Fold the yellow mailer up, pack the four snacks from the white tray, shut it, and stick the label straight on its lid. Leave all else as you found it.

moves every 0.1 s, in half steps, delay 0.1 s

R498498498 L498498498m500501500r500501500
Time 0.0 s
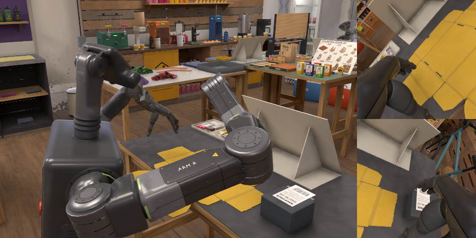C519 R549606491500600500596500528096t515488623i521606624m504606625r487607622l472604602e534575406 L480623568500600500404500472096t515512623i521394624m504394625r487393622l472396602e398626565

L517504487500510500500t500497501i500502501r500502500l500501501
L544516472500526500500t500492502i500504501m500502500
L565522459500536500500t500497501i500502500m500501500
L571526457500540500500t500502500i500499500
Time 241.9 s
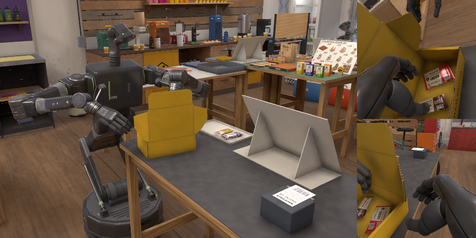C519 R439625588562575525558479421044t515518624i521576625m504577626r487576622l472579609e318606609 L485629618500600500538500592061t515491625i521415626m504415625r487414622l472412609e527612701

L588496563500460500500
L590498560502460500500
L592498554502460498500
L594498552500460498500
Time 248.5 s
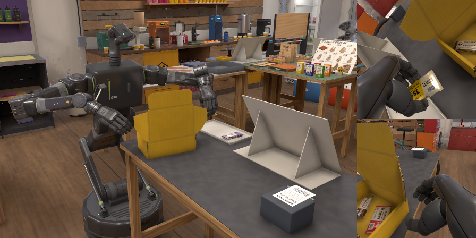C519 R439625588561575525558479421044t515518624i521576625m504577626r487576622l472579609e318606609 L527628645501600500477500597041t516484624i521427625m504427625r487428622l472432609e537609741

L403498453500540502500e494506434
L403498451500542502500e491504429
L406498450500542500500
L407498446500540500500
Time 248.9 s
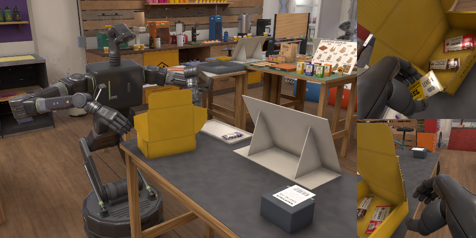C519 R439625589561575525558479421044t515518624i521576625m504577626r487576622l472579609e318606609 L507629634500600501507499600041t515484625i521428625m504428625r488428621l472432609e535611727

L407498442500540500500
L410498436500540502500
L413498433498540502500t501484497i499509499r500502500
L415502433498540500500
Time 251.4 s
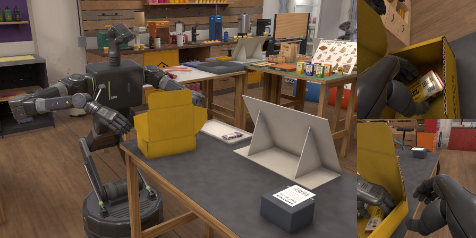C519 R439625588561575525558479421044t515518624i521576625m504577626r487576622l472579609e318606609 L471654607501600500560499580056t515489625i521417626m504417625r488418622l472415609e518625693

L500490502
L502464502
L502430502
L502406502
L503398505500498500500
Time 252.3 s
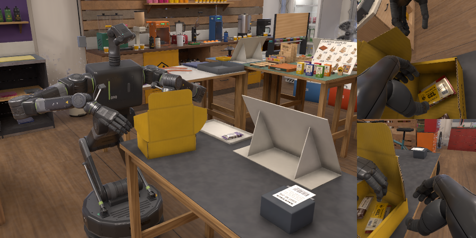C519 R439625588562575525558479421044t515518624i521576625m504577626r487576622l472579609e318606609 L473631608501600500557500582056t515489625i521418626m504418625r488418622l472415609e521613691

L581488558500468500500
L590494564500464500500
L594496563500464500500
L597498559500464500500
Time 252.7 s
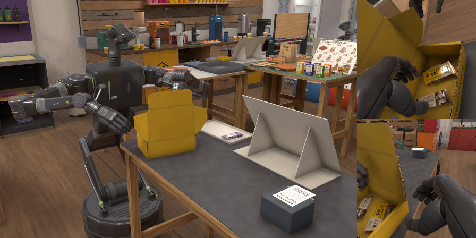C519 R439625588562575525558479421044t515518624i521576625m504577626r487576622l472579609e318606609 L489629619501600500538500593056t515488625i521418626m504418625r488418622l472415609e529613705

L601498550502464500500e526490578
L604498542502464500500
L607498535500464500500
L606498532500462500500
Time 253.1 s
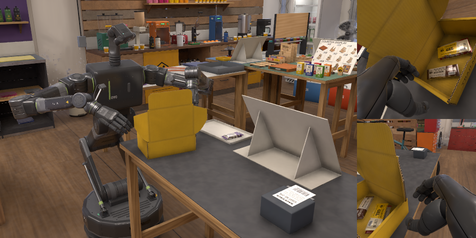C519 R439625588562575525558479421044t515518624i521576625m504577626r487576622l472579609e318606609 L510628630500600500513500599056t515488625i521418626m504418625r488418622l472415609e534611721

L608498531500462500500
L608498531500464498500
L608504531500464498500
L607512528500464500500
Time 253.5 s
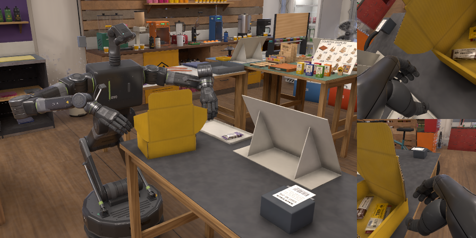C519 R439625588561575525558479421044t515518624i521576625m504577626r487576622l472579609e318606609 L532629636500600500486500599056t515488625i521418626m504418625r488418622l472415609e536610731

L600534521500466500500
L591554513500470498500e499508516
L582570507500474498500
L573570504500478498500
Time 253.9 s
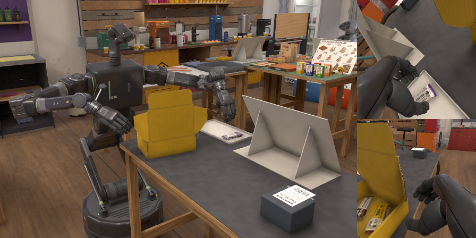C519 R439625589561575525558479421044t515518624i521576625m504577626r487576622l472579609e318606609 L553635640500600501463499593056t515488625i521418626m504418625r488418622l472415609e536611736

L542548502500486500500
L514516501
hold
hold
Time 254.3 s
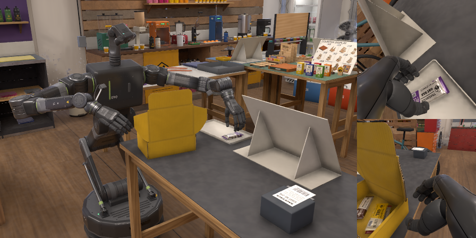C519 R439625588561575525558479421044t515518624i521576625m504577626r487576622l472579609e318606609 L563646640499600501453499588056t515488625i521418626m504418625r488418622l472415609e536614737

L498498502
L500510502t500498500i500501500m500501500r500501500l500501500
L501532504t500493499i500503499m500502499
L501550504t500498500i500501500m500501500
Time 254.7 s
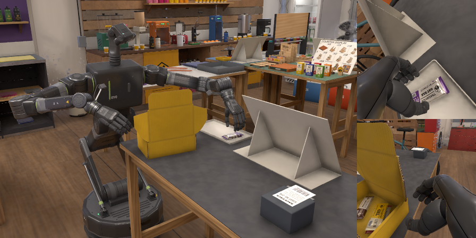C519 R439625589561575525558479421044t515518624i521576625m504577626r487576622l472579609e318606609 L563646640500600501453499588055t515488625i521418626m504418625r488418622l472416609e536614737

L501554504t500502500
L500542502
L498520502t500502500
hold
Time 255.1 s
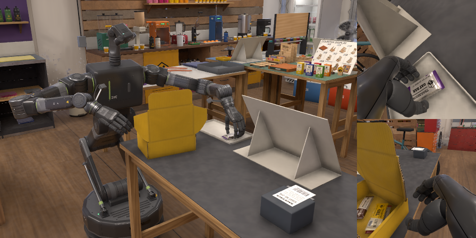C519 R439625589561575525558479421044t515518624i521576625m504577626r487576622l472579609e318606609 L564656641500600501453499588053t515487625i521419626m504419625r488418622l472417609e535617738

hold
Lt500495500i500505500m500505500r500505500l500505500
hold
Lt500495500m500505500r500505500l500505500
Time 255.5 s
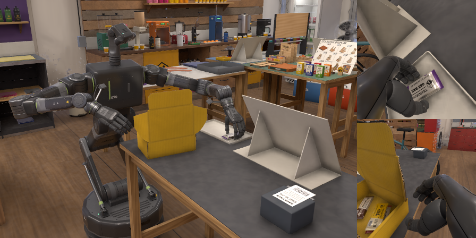C519 R439625589561575525558479421044t515518624i521576625m504577626r487576622l472579609e318606609 L564657641500600500453500588050t515485625i521420626m504421625r488421622l472419609e535618738

Lt500496500i500506500m500505500r500505500l500505500
Lt500496500m500505500r500505500l500505500
Lt500496500i500506500m500505500r500505500l500505500
Lt500501500i500506500m500500499r500505500l500505500
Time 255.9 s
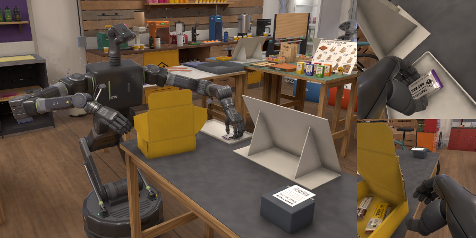C519 R439625589561575525558479421044t515518624i521576625m504577626r487576622l472579609e318606609 L564657641500600500453500588041t515482625i521425626m504427626r488427622l473426609e535618738

Li500506500m500499500r500501500l500505500
Li500507500l500505500
Lt500494499i500503499m500501500r500501499l500502500
Lt500488498i500504498m500503499r500502499
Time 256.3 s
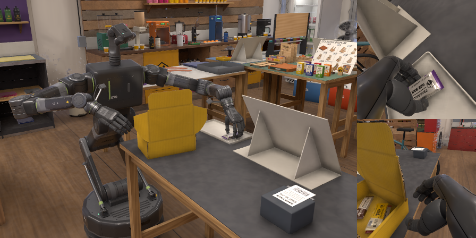C519 R439625589561575525558479421044t515518624i521576625m504577626r487576622l472579609e318606609 L564657641500600500453500588041t515484625i521429626m504426626r488429622l472432609e535618738

Lt501482497i500507498m500505499
Li500508498
Li500509498
Lt500486497
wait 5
L500486502
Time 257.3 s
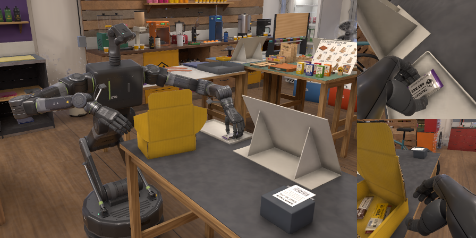C519 R439625589561575525558479421044t515518624i521576625m504577626r487576622l472579609e318606609 L564657641500600500453500588037t516481624i521428625m504428625r487429621l472432609e535618738

L500460502
L500436500
L498426500
L496442501
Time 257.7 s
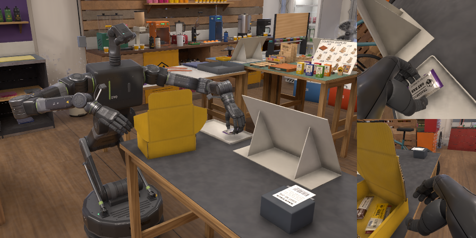C519 R439625589561575525558479421044t515518624i521576625m504577626r487576622l472579609e318606609 L564649641500600501453499588037t516481624i521428625m504428625r487429621l472432609e535616738

L498470502
hold
hold
hold
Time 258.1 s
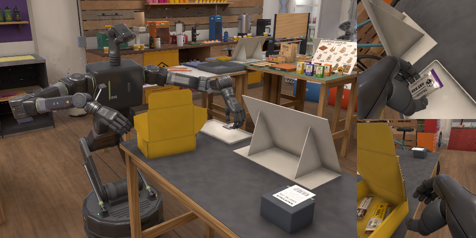C519 R439625588561575525558479421044t515518624i521576625m504577626r487576622l472579609e318606609 L564644641500600501453499588037t516481624i521428625m504428625r487429621l472432609e536613737

hold
Rt500497501i501505501m500501500r500499499
Rt500488502i501514502m501509501r500487494l501494500
Rt500478501i502520501m502519501r501469477l504475491
Rt501476498i502523498m502525500r502467458l507461470
Rt501483497i502516497m502520499r505479456l505470458
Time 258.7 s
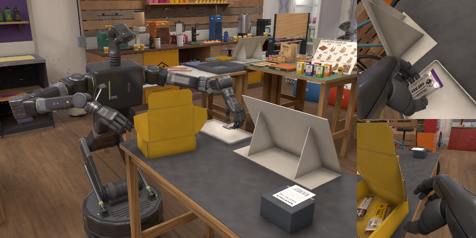C519 R439625589561575525558479421068t514505626i522590627m505586627r485560613l473568608e318606609 L564644641500600501453499588037t516481624i521428625m504428625r487429621l472432609e536613737

Rr501494470l504488465
Rr499501488l501500480
Rr500501496l500501492
Rr500500498 L494490501
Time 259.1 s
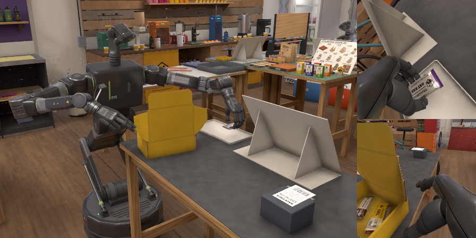C519 R439625589561575525558479421096t515489623i524606624m506606626r490540568l478538563e318606609 L564644641500600501453499588037t516481624i521428625m504428625r487429621l472432609e536613737

Rl500500499 L467462502500510498500
Rr500500499 L438430505500524498500e505474507
L416424500500532500500
L407438497500536502500
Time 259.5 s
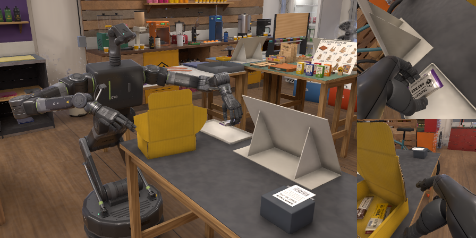C519 R439625588561575525558479421096t515488623i524606624m506606626r490540566l478539560e318606609 L558637641501600501460500592037t516481624i521428625m504428625r487429621l472432609e536611737

L405464488500540500500
L406482482500542500500m500504499
L404494480500542502500
L406496480500540502500
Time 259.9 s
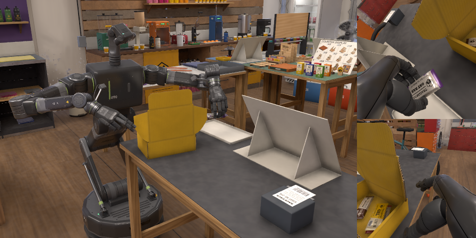C519 R439625589561575525558479421096t515488623i524606624m506606626r490540566l478539560e318606609 L539628639501600500487500599037t516481624i521428625m504428625r487429621l472432609e536609735

L404498478500540500500
L405498474500540500500
L411498467500540500500e492502446
L416498462500540500500
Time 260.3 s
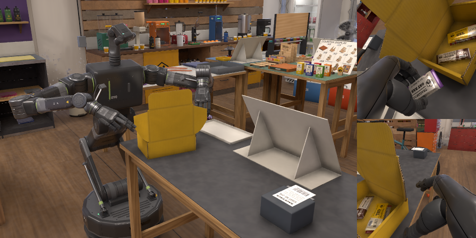C519 R439625589561575525558479421096t515488623i524606624m506606626r490540566l478539560e318606609 L519628634501600500516500599037t516481624i521428625m504428625r487429621l472432609e535612727

L420498452500540502500
L421502446500540502500
L427508447500538500500
L438518454500532500500
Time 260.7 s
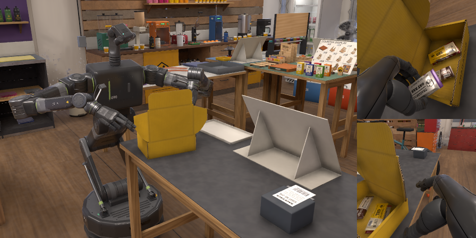C519 R439625588561575525558479421096t515488623i524606624m506606626r490540566l478539560e318606609 L502629624500600500543500590037t516481624i521428625m504428625r487429621l472432609e532612713

L455534467500524500500
L471554480498514500500
L487580491498506500500
L496596499
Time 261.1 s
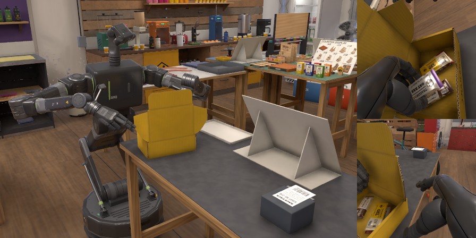C519 R439625588561575525558479421096t515488623i524606624m506606626r490540566l478539560e318606609 L492636616501600500559499581037t516481624i521428625m504428625r487429621l472432609e527616703

L502580502e497534516
L501550504t499489498i500506499
L502522502t500496500i500502500m500501500r500501500
Lt500501500i500499500m500499500r500499500
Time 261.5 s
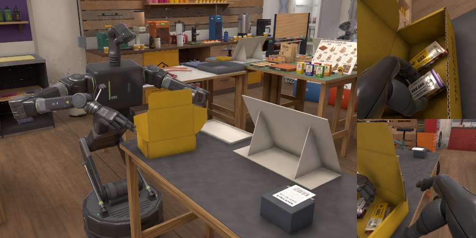C519 R439625588561575525558479421096t515488623i524606624m506606626r490540566l478539560e318606609 L492652616501600500560499580037t516481624i521428625m504428625r487429621l472432609e526623706

Lt500501500i500499500m500498500r500498500l500498500
Lt500501500i500498500m500498500r500497500l500497500
Lt500502500i500497500m500497500r500497500l500496500
Lt500505500i500494500m500494500r500493500l500493500
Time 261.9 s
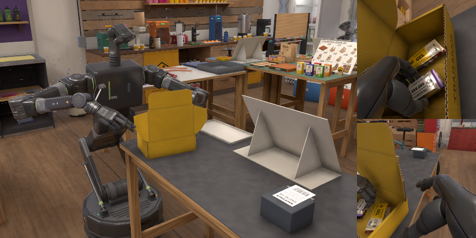C519 R439625588561575525558479421096t515488623i524606624m506606626r490540566l478539560e318606609 L492653616501600500559499580042t516483624i521426625m504426625r487426621l473429609e526624706

Lt500504500l500490500
Lt500502500
Ll500495500
Lt499500500
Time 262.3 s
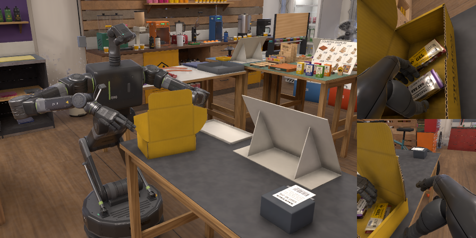C519 R439625588561575525558479421096t515488623i524606624m506606626r490540566l478539560e318606609 L492653616501600500559499580051t516487624i521421625m504421625r487420621l473419609e526624706

hold
R497498507500500502500t500502501i500497501m500498500
R475500536499502508500t500508501i500492501m500492499 Lt500499500
R455500565495504513500t500511501i500489501m500489500 L499492504
R457500575495506517500t499512500i500488500m500488500 L499464504
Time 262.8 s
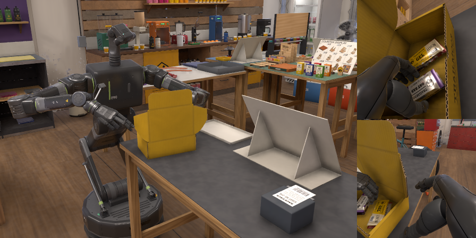C519 R436625593559577524558481421092t516494624i524599626m506601625r490540566l478539560e316606610 L492653616501600500559499580051t515487624i521421625m504421625r487420621l472418609e526624706

R479498567494506519500t499512500i500489500m500488500 L500432502
R507498560494506523500t500512500i500489500m500488500 L502420502
R530498559493508525500t500514500i500489500m500488500 L503424505
R552498561492510529500t500513500i500489500m500488500e622490436 L505426507
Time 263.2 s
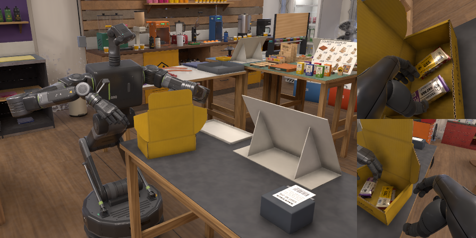C519 R432626606548586518556485419061t515509624i524585626m506585625r490540566l478539560e316604611 L491641616501600500559499580051t515486624i521421625m504421625r487420621l472418609e527619704

R567498564492510533500t500511500i500488500m500488500e659478433 L508428510500498502500t500497500i500503500m500503500r500503500l500502500
R580500560489510537500t500509500i500488500m500488500e690466444 L525450521502488509500t500496500i500502500m500501500l500503500
R590504554489510537500t500509500i500494500m500495500 L545472533505478515500t500491499i500504500m500502500
R597508547489510535500t500502500i500495500m500495500 L555486541507472518500t500499500i500501500
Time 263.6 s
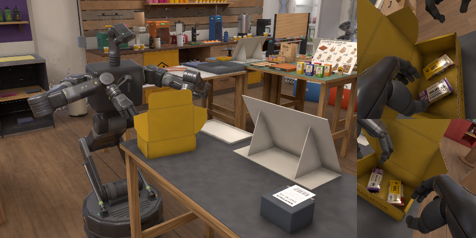C519 R446626617528596509553493415033t515522624i524570626m506570626r490540566l478539560e346600598 L495629619497600501555501584046t515483624i521423625m504422625r487422621l473420609e528613704

R600512541490510533500t500503500 L555488541506470520500
R598514539490510531500t500502499i500497499m500497499l501500499e665464531 L554488537505470519500m500501500
R591514536492508529500t501510498i499494499m500495498r500500498l501500498e640446543 L557490533506470520500e517496550
R557508523495506517500t500501500i500499500m500499500r500500499l501500500e585456534 L560492530507472518500
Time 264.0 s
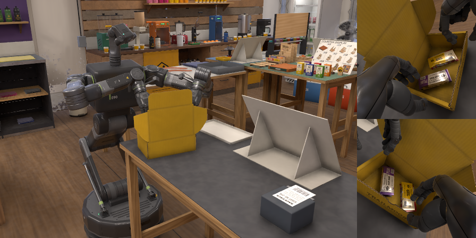C519 R466630625505600502547499412024t515527624i524566625m506566625r490540566l479539560e384593600 L506627627483598503536504593044t515483624i521424625m504423625r487423621l472421609e532614715

R520500510497502506500t500504499i500498499m500498499r500500499l500500499 L562494526507470518500
Rt500496501i501503500m500502501r500500501l500500501 L561500522507470518500
L562502518507470518500
Rt500497501 L566504519505470517500
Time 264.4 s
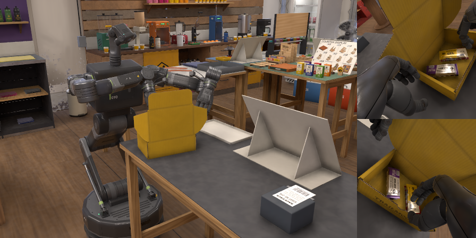C519 R471630627500600500546500411021t515529624i524565625m506565625r490540566l479539559e394588604 L519627632469595503514502599044t515483624i521424625m504424625r487423621l472421609e535613724

L564502518505472517500
L541500512504482511500
L513498505
hold
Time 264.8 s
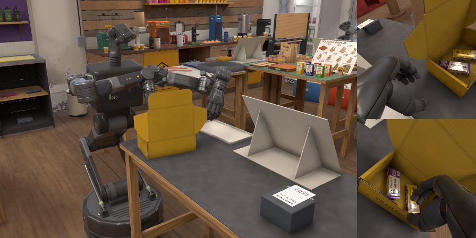C519 R471630627500600500546500411024t515527624i524566625m506566625r490540566l479539560e394588604 L530627635459591500498500600044t515483624i521424625m504424625r487423621l472421609e535613729

hold
L496498501
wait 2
R496496501 L496498501
R493494503
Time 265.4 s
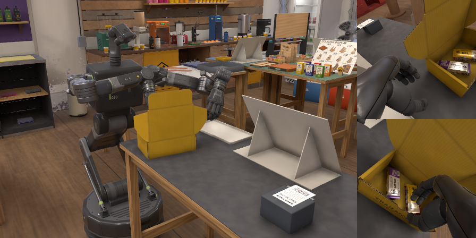C519 R471630627500600500546500411024t515527624i524566625m506566625r490540566l479539560e394588604 L530627635460591500498500600044t515483624i521424625m504424625r487423621l472421609e535613729

hold
hold
hold
R498528500t500501500i500501500 L509494473502492511500
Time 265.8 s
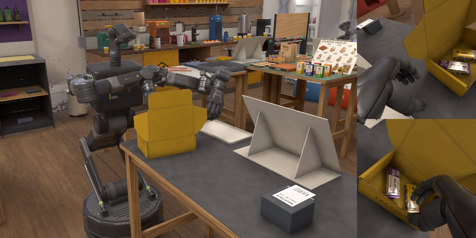C519 R470630627500600500546500411024t515527624i524566625m506566625r490540566l479539560e394588604 L530627635460591500498500600044t515483624i521424625m504424625r487423621l472421609e535613729

R498558498t500506499i499499500m500497499r500500499l500500499 L523492445504482523500
R498576498t500502500i500499500m500498500r500501500l501500500 L530492430505478527500
R498570498t500504499i500499500r500501500l501500500 L529490432505478527500
R498552500t501515495i499493498m500493497r500500498l500500498 L519490443504480523500
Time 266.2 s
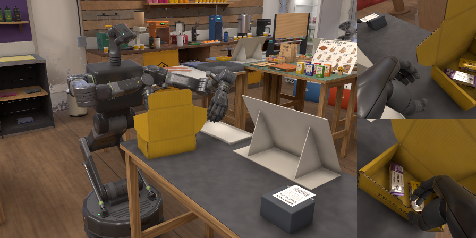C519 R470640627500600500546500411019t515531624i524566625m506564625r490540566l479539559e394593603 L533626625448585497489496599044t515483624i521424625m504424625r487423621l472421609e534613719

R498530502t500503500i500497500m500496500r500499500l499500500e502512500 L509492455503484519500
R498512502i500498501m500497501r500500501l500500501 L496494469502488511500
R498502502t499491503i501500502m500499502 L482496478501494506500
Ri500497500m500496500 L461496480500496502500
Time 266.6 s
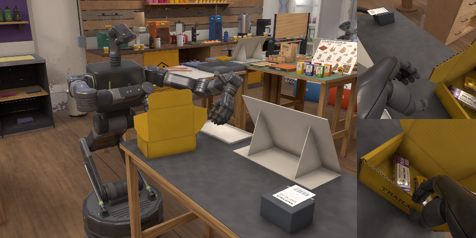C519 R471648627500600500546500411010t515536623i524562625m506560625r490540566l478539559e394597603 L536625615437577493479491597044t515483624i521424625m504424625r487423621l472421609e531611709

Ri500494500m500495500 L445496481e498506502
R498504500i500494500m500495500 L457496490
R498510500i500495500m500495500 L482496499
R498514500i500494500m500495500
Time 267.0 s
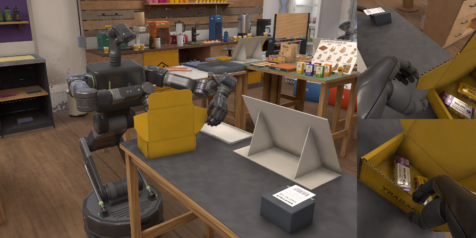C519 R471648627500600500546500411011t515530625i524557626m506555625r490541566l479539560e394597603 L528625612436577492477491597044t515483624i521424625m504424625r487423621l472421609e531612709

R498514502t501508498i499497499m500497499 L497498504
R497514504t502523492i498491495m499491494r500500499l500500498 L490498519496500499500
Rt504535484i496485492m498486490r500500497 L481500537494500499500
Rt504533483i496484492m498484490r500501498l501500497 L475502548492500499500
